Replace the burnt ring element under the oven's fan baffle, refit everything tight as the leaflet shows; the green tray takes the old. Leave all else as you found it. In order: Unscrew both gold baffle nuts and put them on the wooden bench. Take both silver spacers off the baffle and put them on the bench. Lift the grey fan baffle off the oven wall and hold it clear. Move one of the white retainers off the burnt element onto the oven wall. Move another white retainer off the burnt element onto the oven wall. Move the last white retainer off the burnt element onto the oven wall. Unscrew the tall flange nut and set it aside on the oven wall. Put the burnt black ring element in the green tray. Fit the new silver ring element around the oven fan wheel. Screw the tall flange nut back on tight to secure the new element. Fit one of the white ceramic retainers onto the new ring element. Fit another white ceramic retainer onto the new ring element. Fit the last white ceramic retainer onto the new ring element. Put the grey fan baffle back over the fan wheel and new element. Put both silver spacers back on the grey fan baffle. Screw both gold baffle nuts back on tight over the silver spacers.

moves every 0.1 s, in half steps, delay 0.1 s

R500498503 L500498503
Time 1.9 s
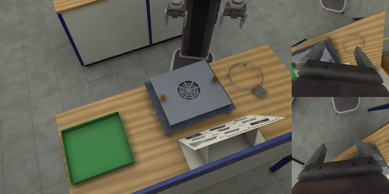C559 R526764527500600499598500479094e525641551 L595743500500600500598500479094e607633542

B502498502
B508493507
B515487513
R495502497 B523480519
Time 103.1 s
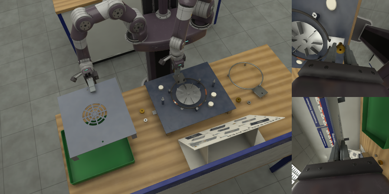C559 R416763415533494406502600494008e413700478 L522786460500600501477499597027e541670492

L478500493498568501500
L479500494500566500500
L479502494501566502500
L479504494501568502500
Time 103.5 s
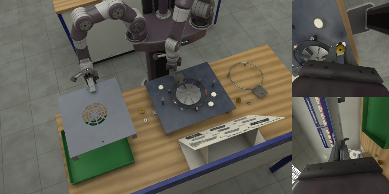C559 R416763415533494406502600494008e413700478 L517786458501600500529500596027e538671490

L479506494498568501500
L479506494498568501500
L482506495500568500500
L485508495501566502500
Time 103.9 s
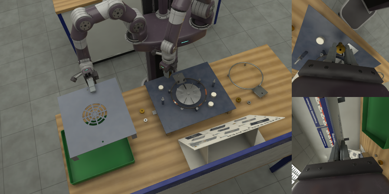C559 R416763415533494406502600494008e413700478 L511788456501600500578499563027e534674488

L487510498500566503500
L492512499498562501500
L496514501500554500500
L500518503500532500500
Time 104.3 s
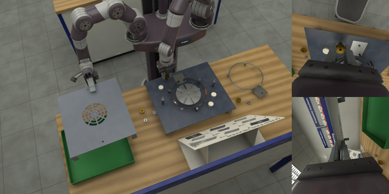C559 R416763415533494406502600494008e413700478 L509791455500600500598500521027e532677486

L501520502
L503512503
hold
hold
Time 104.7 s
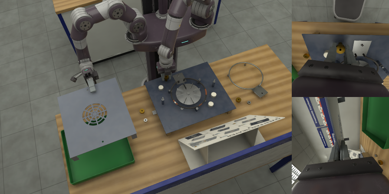C559 R416763415533494406502600494008e413700478 L509794455500600500599500517027e531678485

L503498503
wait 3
L501498502500500500513
hold
hold
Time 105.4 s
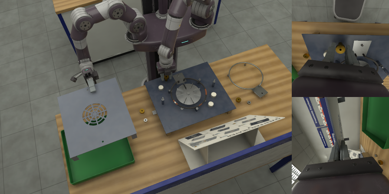C559 R416763415533494406502600494008e413700478 L509794455500600500599500517040e531678485

hold
L503494503
L503486503
L503476503500506500500
L505464503500518500500
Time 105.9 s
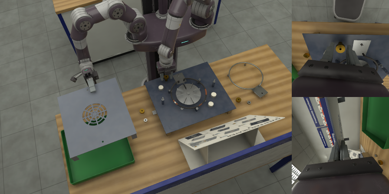C559 R416763415533494406502600494008e413700478 L509792455500600500599500516040e532677486

L513460502500532500500
L524472500500550500500
L534486499500562500500
L538494498500566500500
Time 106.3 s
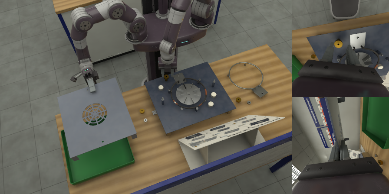C559 R416763415533494406502600494008e413700478 L512786455500600500600500492040e536673489

L540498500500566500500
L540500500500566500500
L538500501500568500500
L538500501499568498500
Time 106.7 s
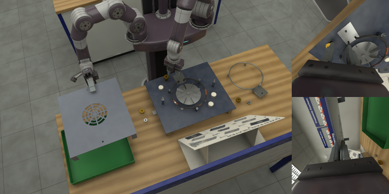C559 R416763415533494406502600494008e413700478 L521785454500600500579500439040e541671489

L538502501499566498500
L540502500500568500500
L540502500500566500500
L538502501499564498500
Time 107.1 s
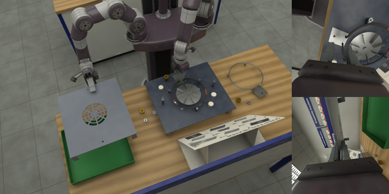C559 R416763415533494406502600494008e413700478 L529786454499600500538500408040e546671488

L533502501499560498500
L525500502500544500500
L517500501500528500500
L508500501499512498500
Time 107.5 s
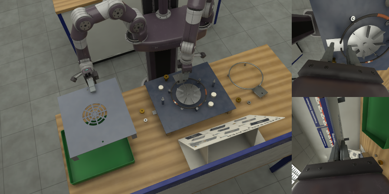C559 R416763415533494406502600494008e413700478 L535787453499600500500500400040e548671487

L504498502
hold
hold
L501506504500500500479
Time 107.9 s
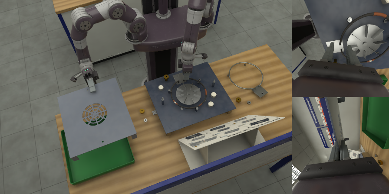C559 R416763415533494406502600494008e413700478 L536787453500600500497500400040e548671488

L501516504
L501526502
L501532502
L503532503
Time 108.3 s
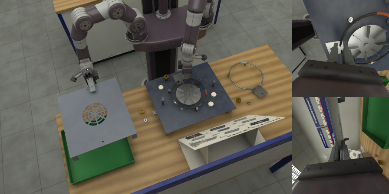C559 R416763415533494406502600494008e413700478 L536790453500600500497500400019e547673485

L504530505
L503522503
L501512502
L501506502
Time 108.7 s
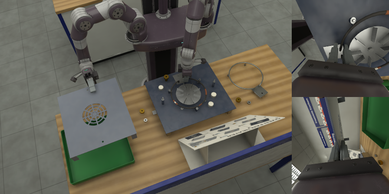C559 R416763415533494406502600494008e413700478 L536797453500600500497500400019e546677481

hold
hold
hold
L501498504500502500481
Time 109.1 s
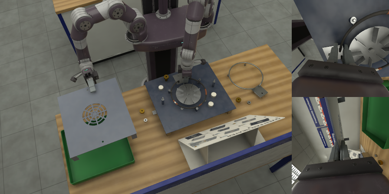C559 R416763415533494406502600494008e413700478 L536798453500600500497500400019e546678480

hold
L503498503
hold
L503496503
L503490503
L501482502
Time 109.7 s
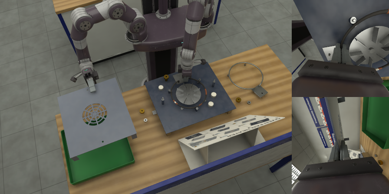C559 R416763415533494406502600494008e413700478 L536798453500600500496500400007e546678480

L501472502
L501458502
L501442502
L495428497
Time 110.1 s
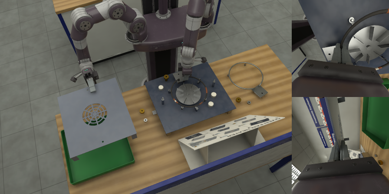C559 R416763415533494406502600494008e413700478 L536791453500600500496500400007e548672486

L484420485500502500500
L467428465500504500500
L448454444498506501500
L435476429498506501500
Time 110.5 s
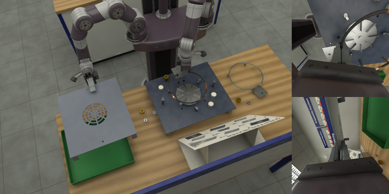C559 R416763415533494406502600494008e413700478 L530776448501600501494501400007e547668489

L428490424498504501500
L430496426496504501500
L432496429496506501500
L441496442
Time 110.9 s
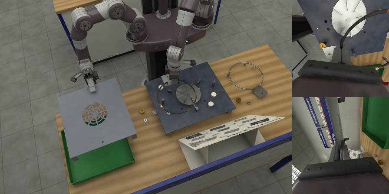C559 R416763415533494406502600494008e413700478 L515774431501600501490502401007e538676479

L459498459497504503500
L476498476
hold
hold
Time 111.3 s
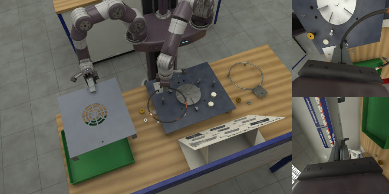C559 R416763415533494406502600494008e413700478 L506774423501600501487501401007e534681475

hold
B502498497
L501498502497500500500 B509490490
B518480481
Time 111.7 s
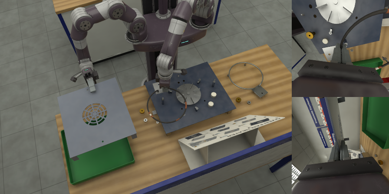C559 R416763415533494406502600494008e412700478 L506774423500600501487501401007e534681474

B527470471
B533462463
B537457459
B539456458
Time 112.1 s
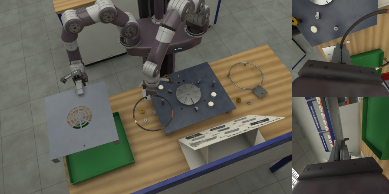C559 R397763410525494403501600494008e398700474 L487774411500600500479500402007e519681460

B538457458
B534461462
B528468469
B521476477
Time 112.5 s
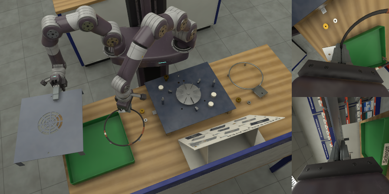C559 R364764405511494401501600494008e373700468 L453774393501600500466500406007e491680437

B512487486
hold
hold
hold
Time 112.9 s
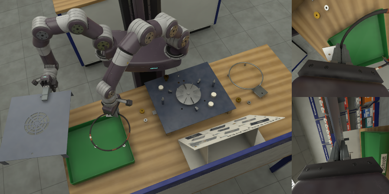C559 R356763406508494400500600494008e369700468 L445774390501600500462500407007e486680434

hold
hold
hold
hold
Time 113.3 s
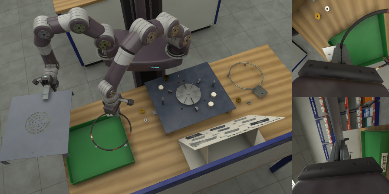C559 R356763405508494400500600494008e369700468 L445774390501600500462500407007e486681433

hold
hold
hold
R501496502 L495512497498502501500
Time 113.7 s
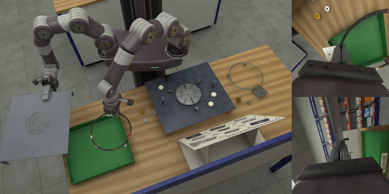C559 R356763406508494400500600494008e369700468 L445774390500600500463500407007e486681433

L484532490498504501500
L471556483498506501500
L462576478497508503500
L458584473495508504500
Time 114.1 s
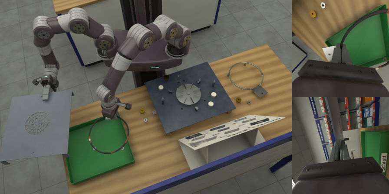C559 R356764406508494400500600494008e369700468 L440784387501600500459501409007e480692428

L459582475495508504500
L474580486
L490578495497502503500
L500560500
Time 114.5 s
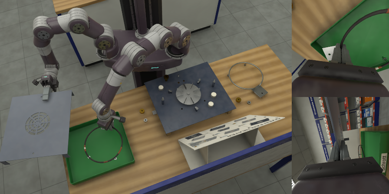C559 R356764405508494400500600494008e369700468 L433803382500600500455500411007e473708423

L503542503
L503524503
L501512502
hold
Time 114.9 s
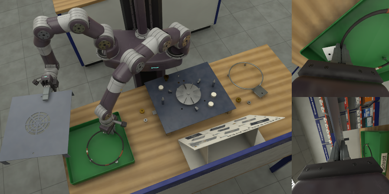C559 R356763406508494400500600494008e369700468 L433812382499600499455498411007e473713422

hold
hold
L501496502
hold
hold
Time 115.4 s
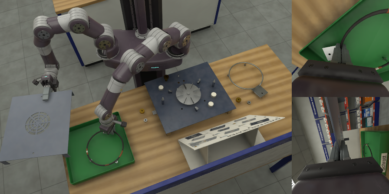C559 R356764405508494400500600494008e369700468 L433812382499600499455498411007e472713422

hold
hold
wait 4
L503498503500500500517
hold
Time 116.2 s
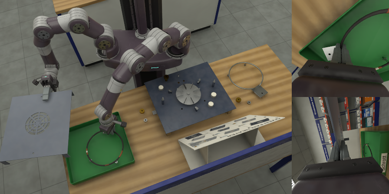C559 R356764406508494400500600494008e369700468 L433812382499600499455499411016e472713422

hold
hold
L501492502
L503482500
L510464502501498502500
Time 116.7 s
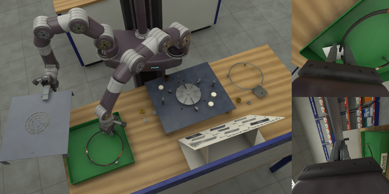C559 R356764406508494400500600494008e369700468 L432811382499600499455499411024e473712422

L520444501501496502500
L544442501500494500500
L578458501500488500500
L602476501502484499500
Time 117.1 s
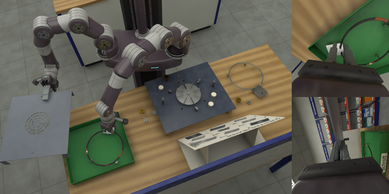C559 R356764406508494400500600494008e369700468 L439800382498600499458498409024e479699423

L609486500502484499500
L609490500502486499500
L610490502500486497500
L610490502500484497500
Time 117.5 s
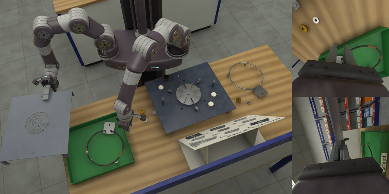C559 R356764406508494400500600494008e369700468 L460798381498600499468499405024e489692422

L610490502502484499500
L610492502502484499500
L612492500500484497500
L610492502500484497500
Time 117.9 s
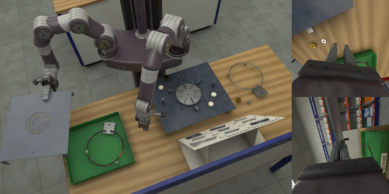C559 R356764406508494400500600494008e369700468 L486796381498600499481499402024e505684422

L609492500500486497500
L612492500502486499500
L609492500502484499500
L609492500500484497500
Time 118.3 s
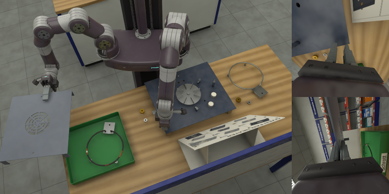C559 R356764406508494400500600494008e369700468 L510794380499600500493500400024e519681422

L609492500500484497500
L609492500500484497500
L609492500500486497500
L595492499500488497500
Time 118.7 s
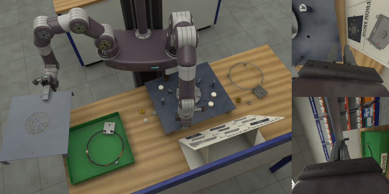C559 R356764406508494400500600494008e369700468 L533793380499600500505500400024e532681422

L569494500500490497500
L541498501499494498500
L518498503
hold
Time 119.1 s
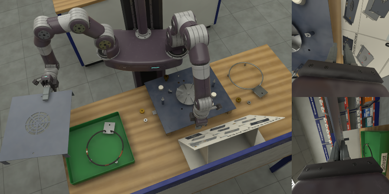C559 R356763406508494400500600494008e369701468 L546792380500600499511499401024e537681423

L501500502502500499500
L501500502
hold
B498502502
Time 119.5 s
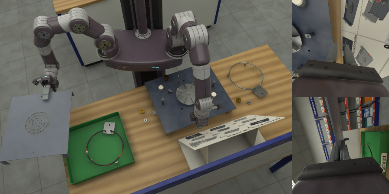C559 R356764406508494400500600494008e369700468 L546792380500600500511500401024e537681422

B491510510
B481520520
B471528529
B464534537
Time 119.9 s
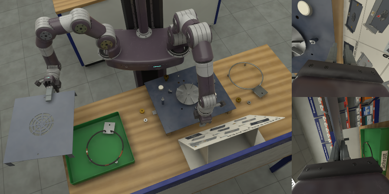C559 R365764405512494401501600494008e378700469 L556792388501600500515500401024e549681433

B459539542
B457541543
B458541542
B463536538
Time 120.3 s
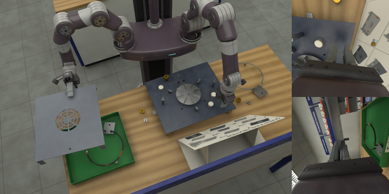C559 R396763410525494403501600494008e400700474 L587792417500600500527500404024e574681461

B469530533
B478522524
B487513513
hold
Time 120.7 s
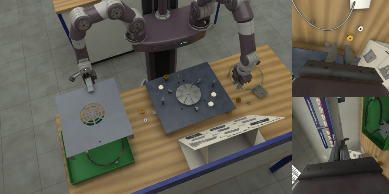C559 R416763416533494406502600494008e412701478 L606792439500600500536500407024e586681478

hold
hold
hold
hold
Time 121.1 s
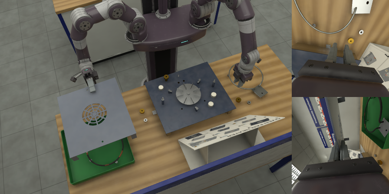C559 R416764415533494406502600495008e412701479 L605792439500600500536500407024e586681478

hold
hold
hold
hold
